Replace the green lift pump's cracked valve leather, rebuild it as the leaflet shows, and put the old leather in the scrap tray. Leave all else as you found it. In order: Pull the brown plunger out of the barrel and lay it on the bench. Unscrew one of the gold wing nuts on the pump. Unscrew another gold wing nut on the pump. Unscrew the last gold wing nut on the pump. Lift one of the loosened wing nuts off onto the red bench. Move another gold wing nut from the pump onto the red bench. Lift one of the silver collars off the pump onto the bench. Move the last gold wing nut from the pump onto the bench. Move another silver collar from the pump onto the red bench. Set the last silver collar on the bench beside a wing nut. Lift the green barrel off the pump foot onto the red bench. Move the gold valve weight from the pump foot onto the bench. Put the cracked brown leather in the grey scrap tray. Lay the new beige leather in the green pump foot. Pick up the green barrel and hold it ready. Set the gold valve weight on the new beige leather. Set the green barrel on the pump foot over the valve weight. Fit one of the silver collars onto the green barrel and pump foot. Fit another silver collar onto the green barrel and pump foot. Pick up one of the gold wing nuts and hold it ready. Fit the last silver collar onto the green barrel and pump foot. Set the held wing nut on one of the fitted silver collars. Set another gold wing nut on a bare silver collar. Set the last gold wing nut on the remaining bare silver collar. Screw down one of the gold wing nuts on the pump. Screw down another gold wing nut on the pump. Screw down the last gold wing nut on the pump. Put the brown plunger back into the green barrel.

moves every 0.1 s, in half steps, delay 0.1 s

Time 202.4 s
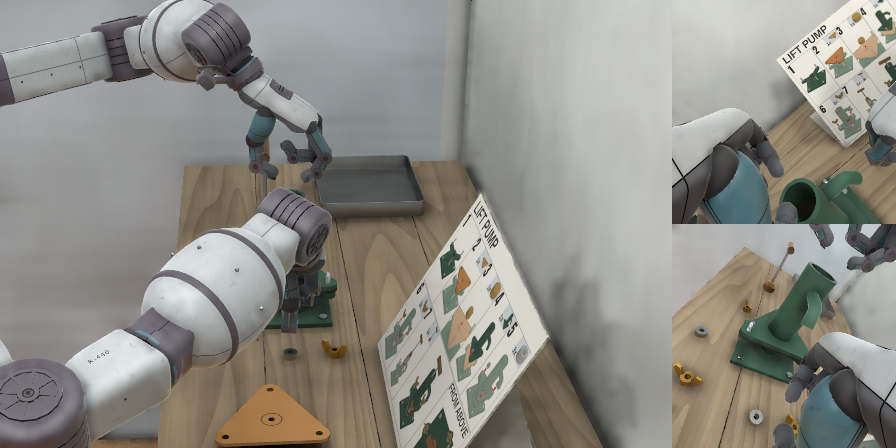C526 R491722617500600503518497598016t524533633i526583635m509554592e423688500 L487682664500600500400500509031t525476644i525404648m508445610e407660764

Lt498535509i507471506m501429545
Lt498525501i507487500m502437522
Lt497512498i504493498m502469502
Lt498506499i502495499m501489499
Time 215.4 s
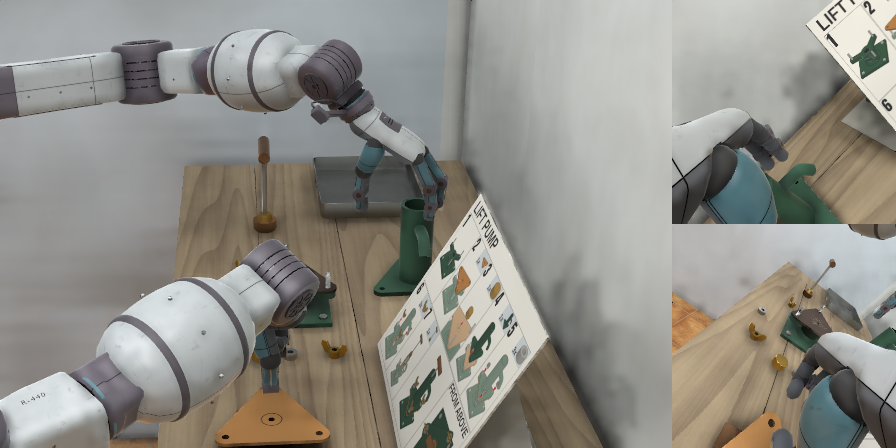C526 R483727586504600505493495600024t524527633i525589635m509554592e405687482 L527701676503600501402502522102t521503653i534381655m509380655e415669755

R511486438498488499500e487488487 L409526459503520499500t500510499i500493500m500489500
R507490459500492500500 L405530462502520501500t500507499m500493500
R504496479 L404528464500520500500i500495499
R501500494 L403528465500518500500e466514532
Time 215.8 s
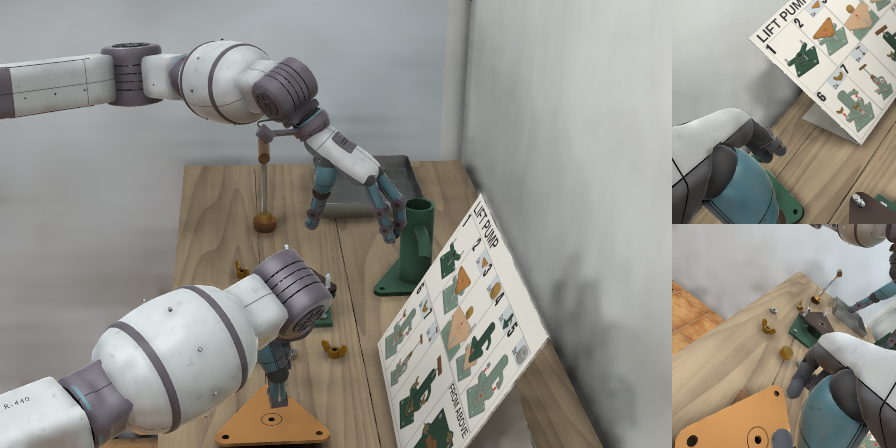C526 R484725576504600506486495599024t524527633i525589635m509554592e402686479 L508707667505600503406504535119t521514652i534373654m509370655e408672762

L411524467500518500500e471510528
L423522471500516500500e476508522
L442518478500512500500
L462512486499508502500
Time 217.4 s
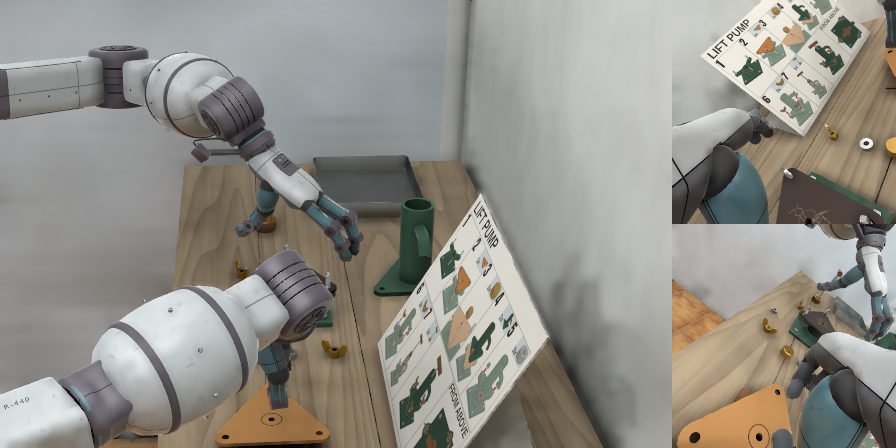C526 R484725576504600505486495599024t524527633i525589635m509554592e402686479 L489712660506600502411504546119t521544632i530342632m506341632e402675767

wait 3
Rt500499502i500503501m500501501
Rt500487512i499519506m499503513
Rt500464517i501544505m497532540
Rt497444505i504553499m497573543
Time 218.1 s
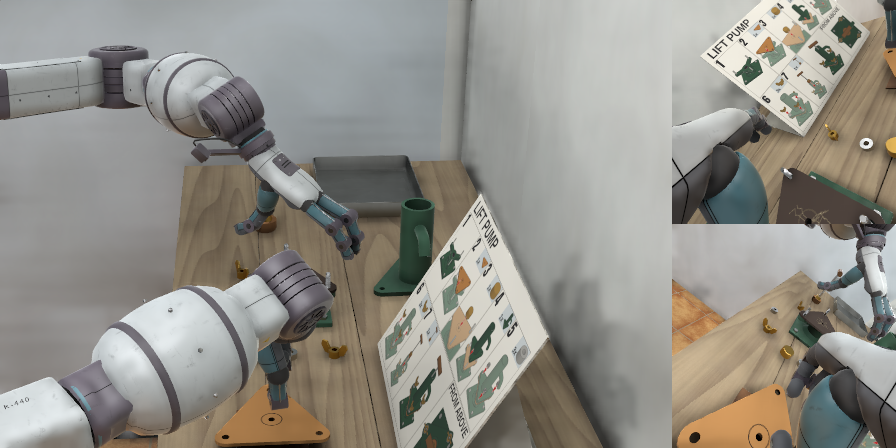C526 R484725576504600505486495599038t524520641i524600640m508555601e402686479 L489712660506600502411504546119t521545630i530340631m506340631e402675767

Rt496446490i506544492m498595525
Rt496463481i504528490m500575500
Rt499483486i502515492
Ri501508496m500514494
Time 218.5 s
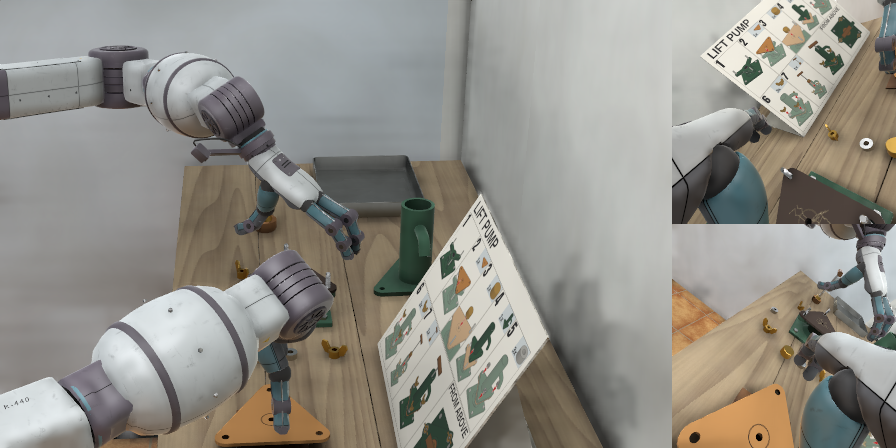C526 R484725576504600505486495599119t521459635i529655633m506652635e402686479 L489712660506600502411504546119t521545630i530340631m506340631e402675767

Rt501498497
hold
R498504499t500504503i500496504m500497504 L500504500t500496503i500504504m500503504
R496510500t500507507i500493507m500493507 L500510500t500493507i500508507m500507507
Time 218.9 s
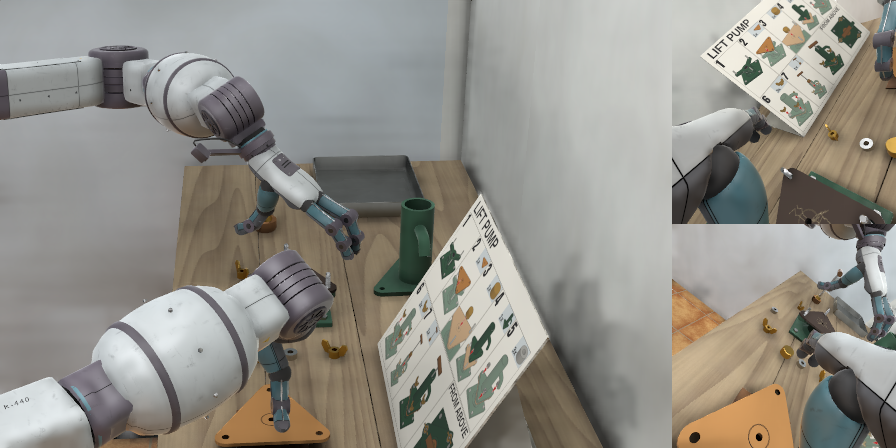C526 R484725576504600505486495599119t521456630i530660630m506660632e402686479 L489712660506600502411504546119t521545630i530340631m506340631e402675767

R493520501498500499500t500510510i500490509m500489509 L500522500501500498500t500490509i500511509m500510509
R491530500t500511509i500489509m500489509 L500532500t500489509i500511510m500511510
R492536498t500512508i500489509m500489509 L500540500t500489508i500511509m500511509
R492538498t501503503i500499500m500500499 L500544500t500491506i500504504m500505504
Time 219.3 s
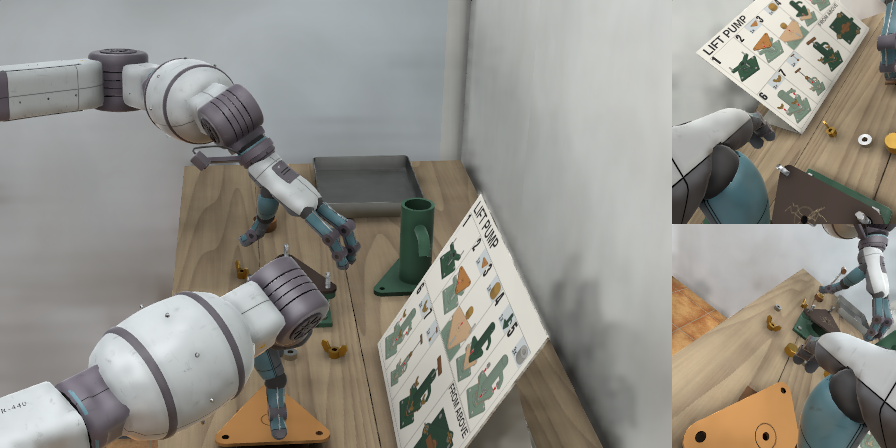C526 R483730576505600505486496599119t521467641i530648641m506648643e401688479 L489717660506600503412505546119t521534640i530352642m506351643e401678767

R496530500t500501500i500498500m500500498 L502542501i500502501
R498522499t500493496i500497502m500497502 L500536500t500501499i500505502m500502500e497510501
R500512500t500498498i500497503m500497504 L500526500t500509494i500502501m500502501
Rt500502501i500498503m500497504 L500518500t500505497m500502502
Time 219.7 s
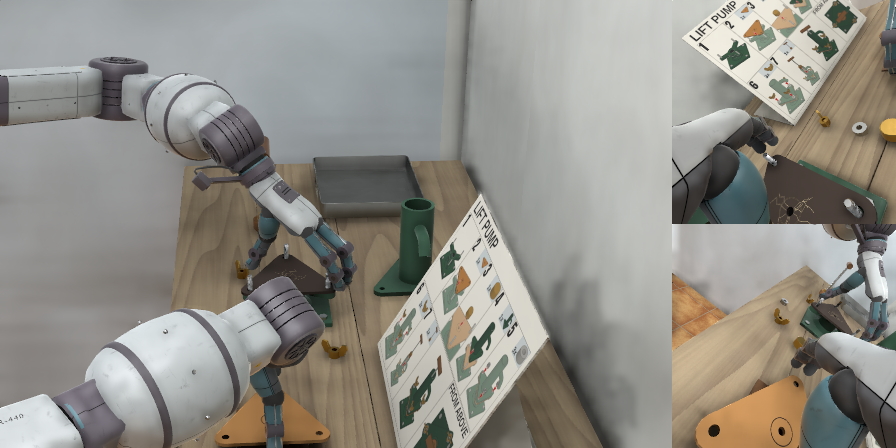C526 R482736576505600505486496599119t521468642i530644644m506645645e400690479 L489725660506600502411505546119t521527644i530358646m506356645e401681767

R500500500i500498501m500498501 L499512502t500498501i500499500
Rt500505503i500498501m500498501 Lt500497501
Rt500502501i500497501m500498501 L500500500t500496502
Rt500505501i500496502m500497501 Lt500494503i500504502m500503501
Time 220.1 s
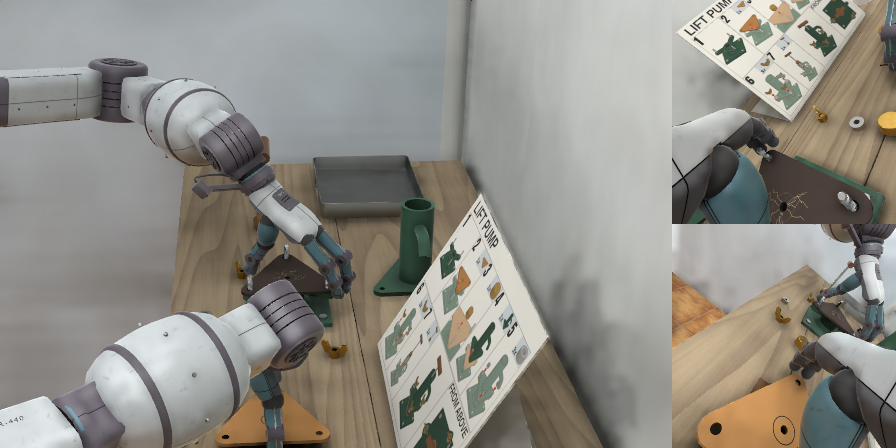C526 R482736576505600505486496599119t521472644i530642646m506643647e400690479 L489727661507600502411505546119t521529643i530358646m506357647e400681767

Rt500501500i500501500m500501500 Lt500486505i499510503m500506501
R500502500t500502501i500500501m500499500 Lt500498501i500503502m500503502
Rt500500501i500500501m500498502 L500502500t500499501i500501502m500503503
R500504500t500503502i500495503m500495503 L503502499501500498500
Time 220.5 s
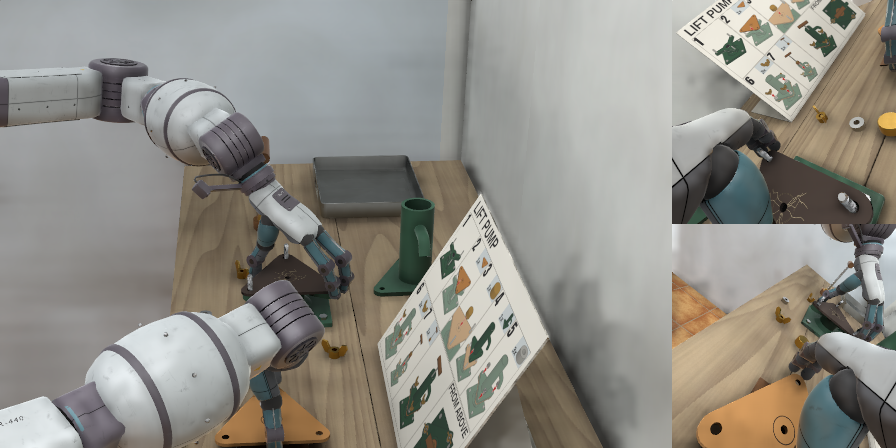C526 R482736576505600505486496599119t521475645i530641647m506642647e400690479 L489727660507600502411505546119t521521647i530363649m506361649e400682767

Rt500503502i500494503m500496503 Lt500499501i500504502m500504503
Rt500503502i500494503m500495503 L500500500t500497502i500504502m500504502
Rt500503502i500496503m500496503 Lt500497502
Rm500497502 Lt500497502i500500501m499500500
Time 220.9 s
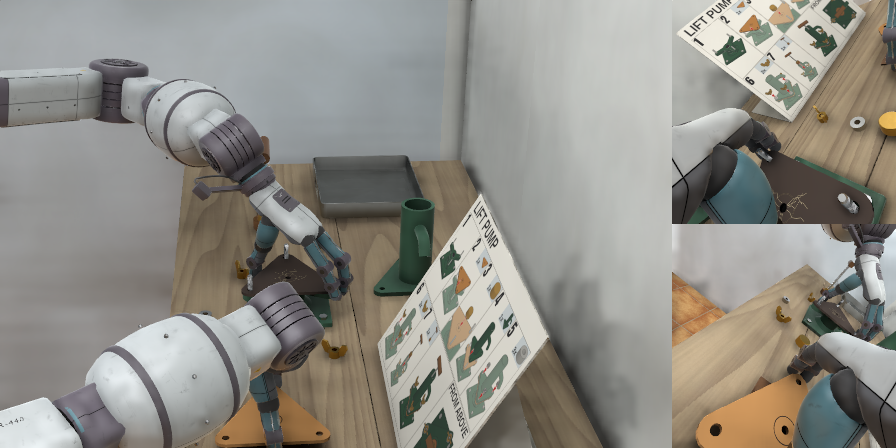C526 R482737576505600505486496599119t521478647i530635650m506636651e400690479 L490727660507600503412505546119t521521648i530366651m506365652e400682767

Rt500503502 Lt500495501i500503500m500502500
Rt500502501i500496501m500498500 Lt500490503i500507502m500504501
Rt500508502i500493502m500496500 Lt500488503i500509502m500506501
Rt500513503i500490503m500495501 L500498500
Rt500511503i500492503 L500496500t500488503i499509503m500507502
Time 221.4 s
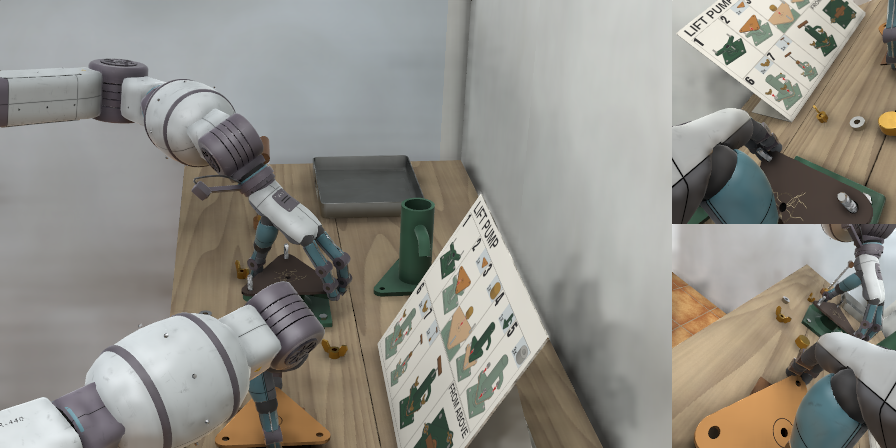C526 R482736576505600505486496599119t521481649i530633652m506634652e400690479 L490727660507600503411505546119t521517649i530368651m506366652e400682767

Rt500510502i499490503m501493501 L500494500
Rt500508502 L500492500
Rt499507502i499490503 L500486500t499491502
Rt499506502i499491503m501493502 L501480498t499493501i499508502m501507501
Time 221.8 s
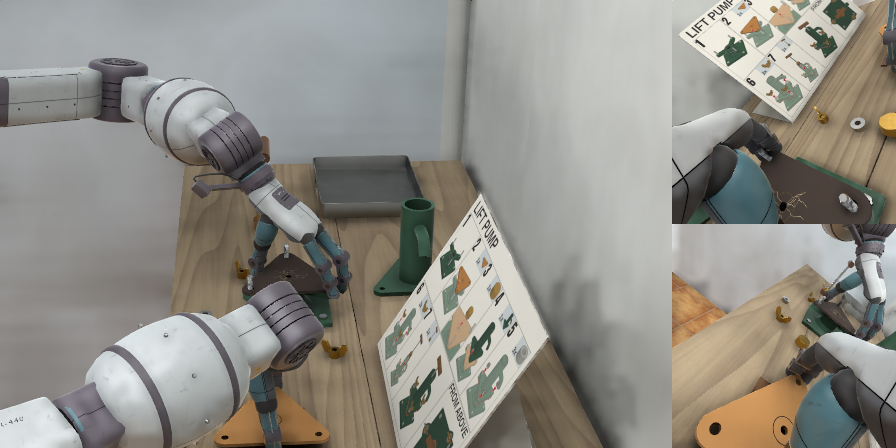C526 R482736576505600504486496599119t522483650i530633652m505634652e400690479 L490726660507600503412505546119t522516650i530367651m505366653e400681767

R500502500502500501500t499506501m501494501 L501474498t499494501i499507502
Rt499506501i499493502m501495501e499494497 L500468500t499496501i499506502m501506501
R500502500t499504501i499494502m501496501 L502464501501500503500i499507502
Rt499502500i499494502m501496501 L502462501t499495501
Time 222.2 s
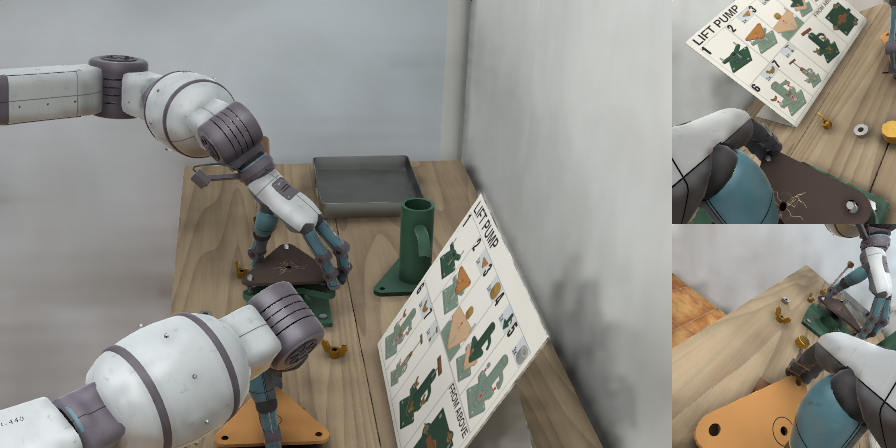C526 R482736576504600505486496599119t522482649i530633652m505634653e400689478 L490719660507600503412505546119t521517650i530367651m505366653e401678767

R500498500t499503500 L502460501m501505501
R500492500 L502458505e501476503
R500482500t499505501i499494502 L506464519t499496501i499506502e493476510
R499470502t499507502i499492503m501495501 L511470541e482482518
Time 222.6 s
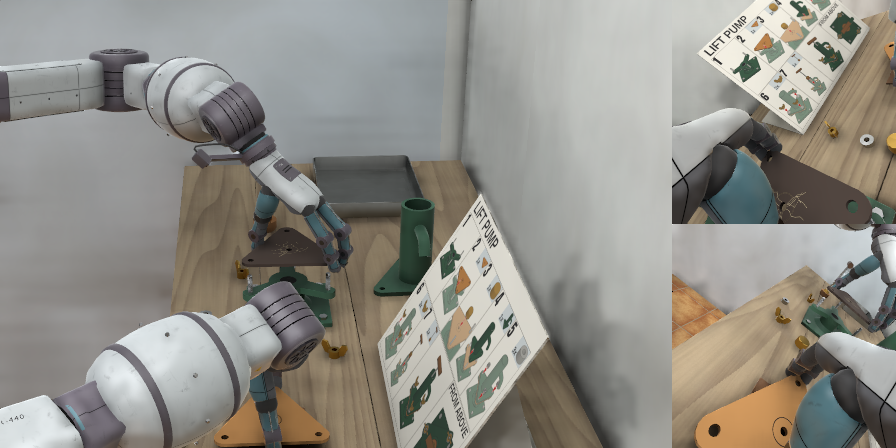C526 R482735576504600505486495599119t522482649i530633652m506634653e400688478 L490712661506600503412504547119t521517650i530367651m506366653e401674768

R499466511t499509503i499490503m501494501 L516486566e468492529
R502462528 L524498588e458494535
R503464553t499506502i498492503m501495501 L528508601i498506502m502505501e453498537
R502472577t499505501i498494502m501496501 L530510606t499497500i498505502e454500533
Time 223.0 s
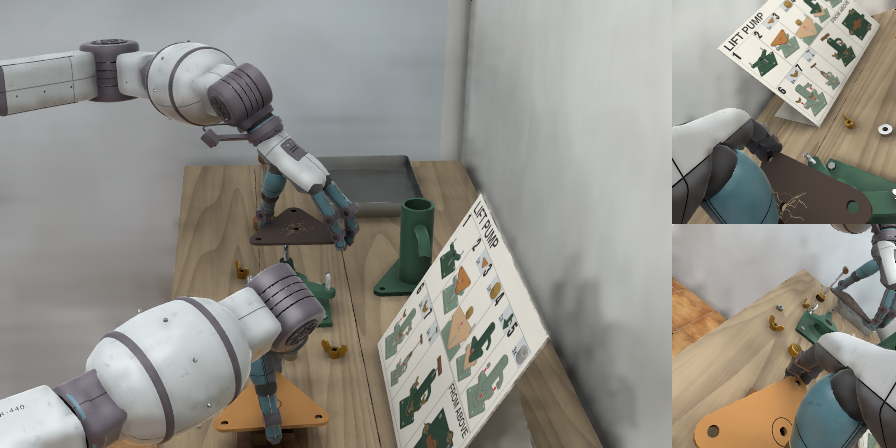C526 R482728579504600505487495599119t522482649i531632652m506634653e403687480 L494709676506600503412504547119t521517650i530367651m506366653e394673774

R504478596t499502500i498495501m501497500 L531512609t499498500e455500531
R505480607t499501499i499496501 L531512609i499504501m501503500e456498530
R505480612t499500499m501498500 L529512608i499505501m501504500e461498525
R502480613t499502500m501497500 L529510608e465500521
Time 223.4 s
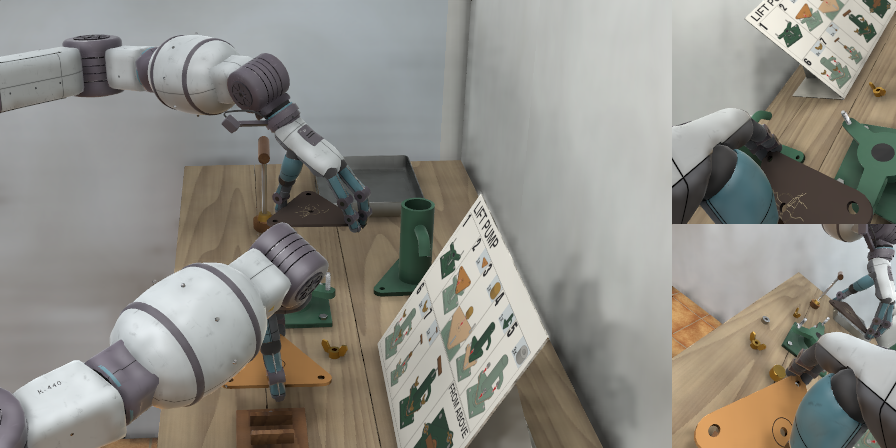C526 R483724600504600505486496599119t521481648i530632652m506633653e415688491 L500712698506600503412504547119t521518649i530367652m506366653e385672780

R503480611t499507502i499494502m501496501 L529512608t499494501i499506502m501505501e469502518
R503478611t499512504i499491503m501495501 L529512608t499490502i499508502m501506501e475500514
R503480611t499514504i499489503m501494501 L529512608t499489503i499509503e481500511
R505480612t499512503 L530510606i498510503m501507501e485500508
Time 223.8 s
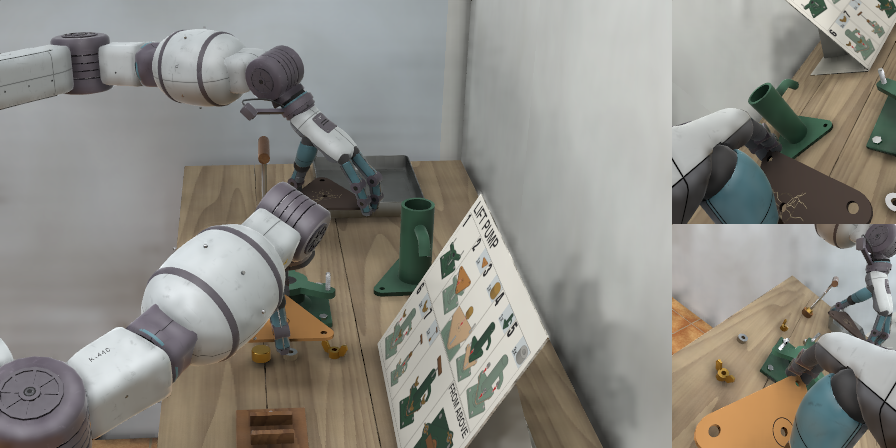C526 R483719623504600504486496599119t521482649i530633652m506634653e428688506 L506714721506600503412504547119t521516650i530367651m506366652e380673783

R503484611t500509502i499491503m501494501 L529510608t499490502
R505486612t500506501i498492502m501495501 L529510608t499490502
R503492611t499503500i498493502e543498584 L529512608t499492501i498508502
R503496606502500501500t499501500i498494502m502495501e538496581 L528512605t499495501i498507502m502506501
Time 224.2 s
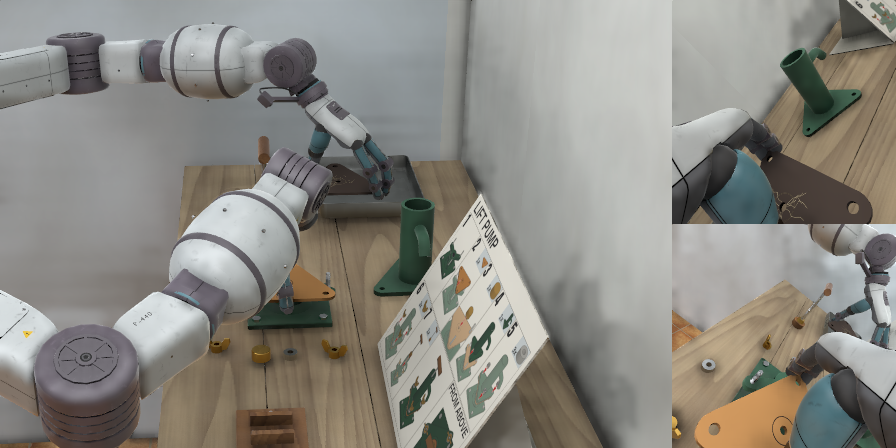C526 R484716646504600504487496599119t522483650i530634652m505635653e438687524 L512717743506600503412504547119t521516650i530367652m506366652e379674783

R503500593t498500500m502496501e529498572 L528512605t499497500m502505501
R502506572t498503501i499493503m502495501e521502557 L530510606t499495501i498509503m502507502
R501510547i499493502m501495501 L528510601t499493502
R502510523t499503501i499494502m501496501 L526508591t499491502i498510502m501507501
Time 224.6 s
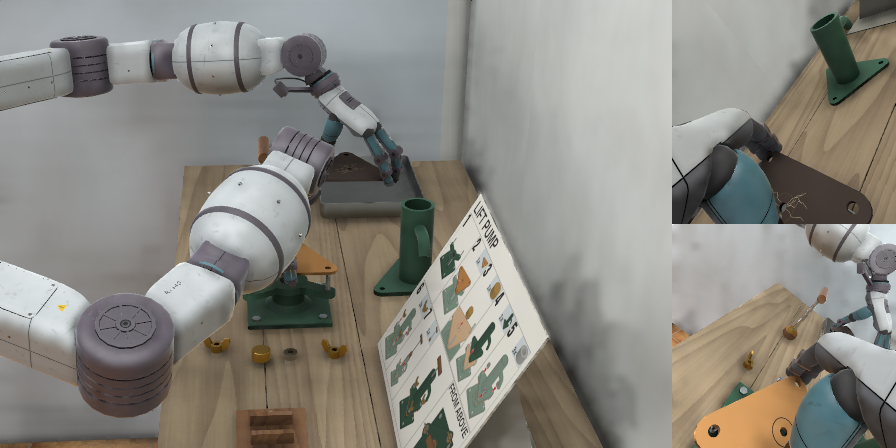C526 R485717664504600504486496599119t521481649i530633652m506634653e443687537 L518719766506600502412505547119t521517649i530367652m506366653e383675781

R501506507t500502500i498496501m501497500 L519506574t499491502i498508502
Rt500502500i498498500m501498500 L514502552t499493502i498506502m501505501e521494488
Rt501502500i499499500m501499500 L507502530t499496501
Rt501502500i499500500 Li498508502
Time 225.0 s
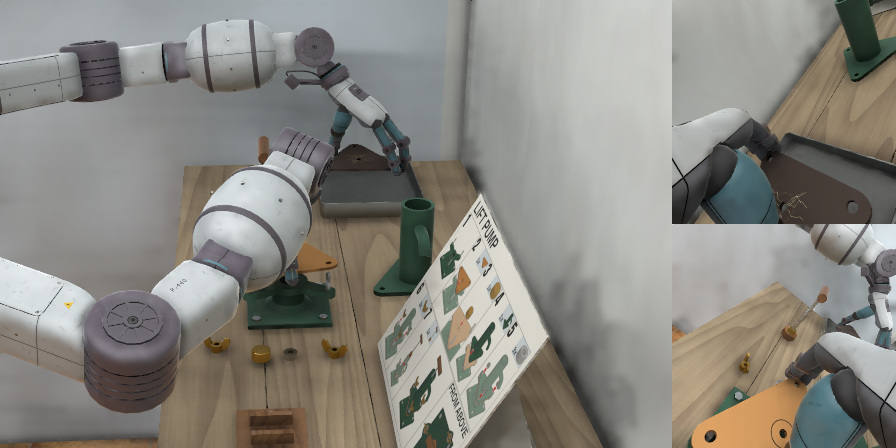C526 R485718666504600505487496599119t521479648i530631653m506633653e443688538 L522721780507600502412505547119t521517650i530367652m506366653e387675778

R500500500t500502500 Lt499497501i498506502m502505501
Ri500501499 Lt500498500i498504501m502504500
Rt499505502i500499500m500499500 Lt500499500i499503501m501503500
Rt499509503i500497501m500498500 L501502498t500499499i499502500m501502500
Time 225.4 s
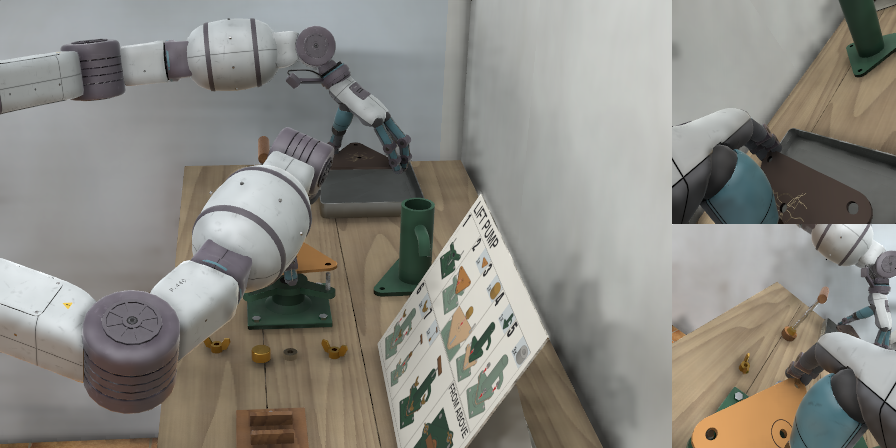C526 R485718666504600505486496599119t521479648i530631653m506633653e443688538 L522721781507600503412505547119t521518649i530367652m506366653e387675779

R499500502501500503500t500511504i499496501m500497501 L503510499t500498500i499503501m501503501
R501502503502500505500t500507502i499498501 L504522497t499494502i499505502m501504501
R503506504503500508500t500504501m501497501 L504534497t499489503i499508502m501506501
R502508505502498510500t499502500i499499500m501497500 L504542497t499488503i499509502
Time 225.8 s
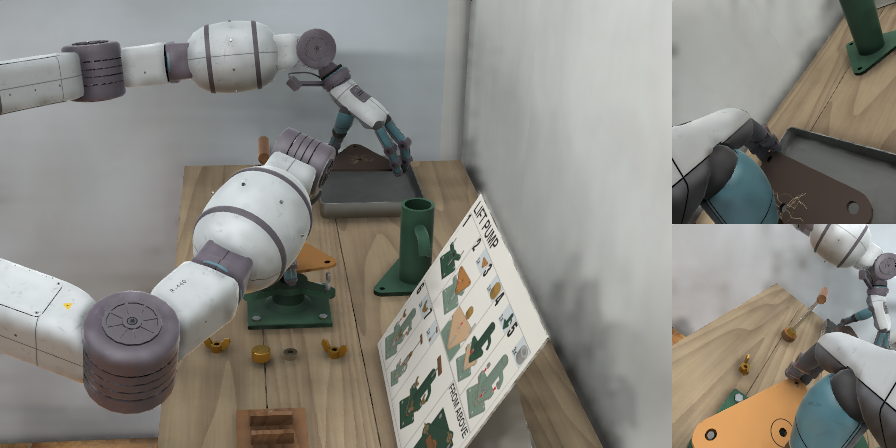C526 R485718667502600506487494599119t522482649i530631653m505634653e443689539 L523724780507600503412504547119t521519649i530368652m506367653e388677778

R500510504500498509500t499501500i499499500m501497500 L503544499t499490503i499507502
R501510503500500504500t499500500m501498500 L500542500t499493501
R500512500i499501499 L498534499t499494501
R500514500 L498526499t499495501i498507502m501506501
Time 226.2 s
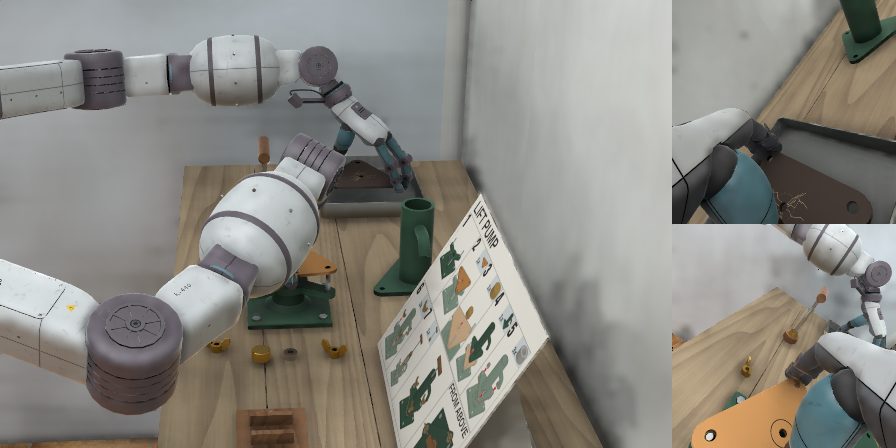C526 R485721667497600506486493599119t521479648i530630653m506633653e443691540 L523733780507600503412504547119t521516650i530367651m506366653e388680777

R500516500t500501500 L500516500t499497501
R500518500i500502499 L500508500
R500520500 L500502500i499506502
R500520500 Lt499496501m501505501
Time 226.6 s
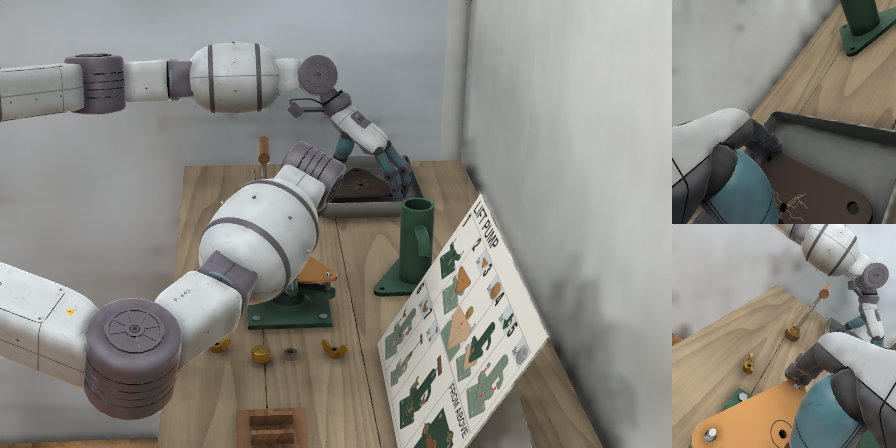C526 R485724668497600507486493599119t521478648i530630653m506633653e442693540 L523736780507600503412505547119t521518650i530368652m506366653e388681777

R500518500 Lt499497500i499504501m501504500
R500514500 Lt499498500m501503501
R500510500 Lt499499500i499503501
R500506500 Lt499496501i499505502m501504501
